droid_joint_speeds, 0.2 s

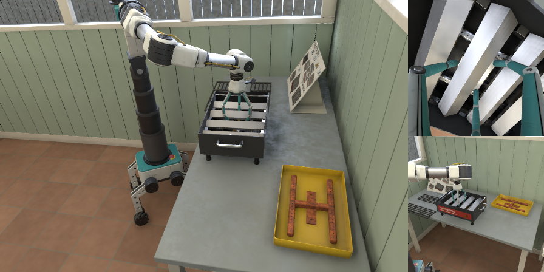R joints 51 86 -72 94 -95 69 -52, 399 -504 115, 0 0 -100, -48 -88 0, 92, tips 0 -53 199, 45 26 199, -45 26 200. Torso joints 457. Base. Camera -66 -1710 908, 19 80 -57, 95 -29 -9

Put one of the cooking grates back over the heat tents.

[0.06, 0.06, 0.06, 0.07, 0.03, 0.12, 0.01, 0.47, 0.000, 0.000, 0.000, 0.000, 0.000, 0.000, 0.000, 0.000, 0.000, 0.000, 0.000, 0.000, 0.00]
